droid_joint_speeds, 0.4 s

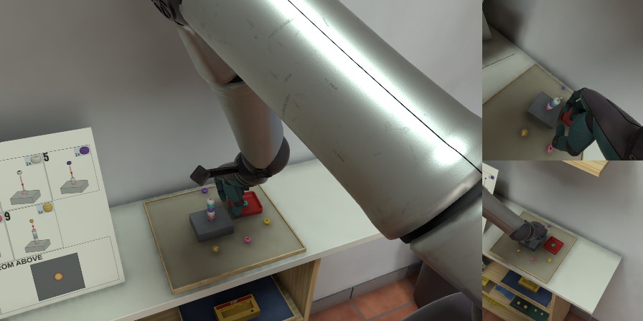R joints -15 63 -32 103 -41 -27 63, 582 -83 82, 0 0 -100, 99 -17 0, 14, tips 17 26 106, 17 68 108, 6 43 74, -10 41 65, -21 40 58. Torso joints 810. Camera 70 244 630, 67 -47 -57, -56 -83 2

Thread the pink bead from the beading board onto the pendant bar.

[-0.06, 0.34, -0.08, 0.07, 0.43, -0.24, -0.10, 0.85, 0.000, 0.000, 0.000, 0.000, 0.000, 0.000, 0.000, 0.000, 0.000, 0.000, -0.002, 0.000, -0.001, -0.003, 0.001, -0.002]
